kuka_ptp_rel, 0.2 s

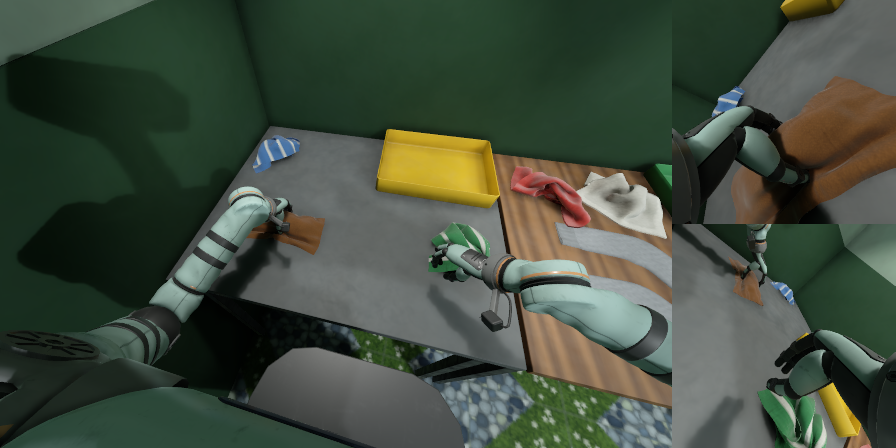R joints 31 62 -45 132 54 -57 44, 393 -135 891, 13 12 -98, 70 70 18, 18, tips 13 24 104, 18 55 105, 3 54 105. L joints 16 29 -9 102 42 -83 45, 498 288 796, 0 0 -100, -100 -2 0, 52, tips 12 -4 105, 18 -69 106, 4 -69 105. Torso joints 264. Base. Head 14 49. Camera 120 19 1382, 56 16 -81, 25 -97 -3

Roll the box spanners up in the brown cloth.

R: GRIP(18.4)
L: PTP_REL {A1 1.27, A2 -1.78, A3 -1.34, A4 -0.32, A5 -1.54, A6 -1.19, A7 1.35}
L: GRIP(36.9)
